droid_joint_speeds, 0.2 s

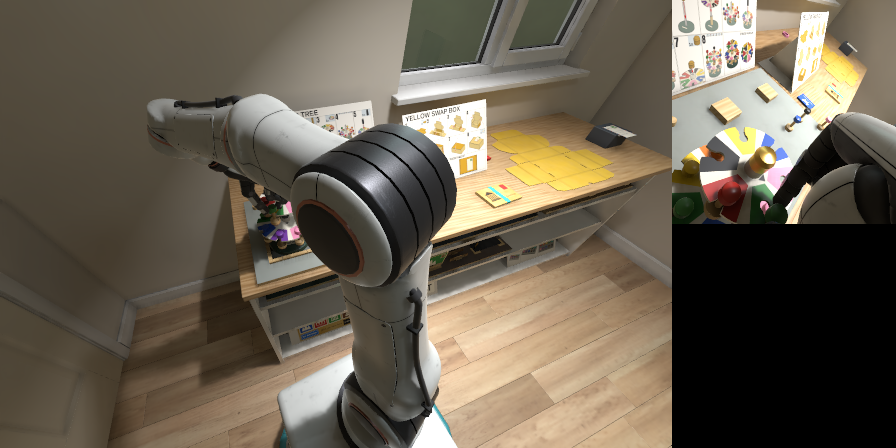R joints -21 7 99 -68 104 78, 550 47 224, 0 0 -100, 11 -99 0, 7, tips 21 46 176, 23 84 178, 10 64 89, -14 60 80, -31 60 72. Torso joints 400. Camera 13 121 688, 62 -31 -72, -44 -90 0

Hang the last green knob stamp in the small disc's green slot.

[0.09, 0.09, -0.06, 0.03, -0.10, -0.01, 1.00, 0.000, -0.010, 0.006, -0.001, 0.008, 0.005, 0.000, 0.000, 0.000, 0.000, 0.000, 0.000, 0.000, 0.000, 0.000, 0.000]
